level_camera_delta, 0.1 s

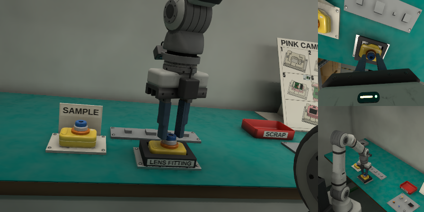R 49 201 577, 0 100 -1, 85 0 52, 29. Camera 262, 3 25 97, 99 -12 0

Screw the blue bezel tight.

R500500500500446500500
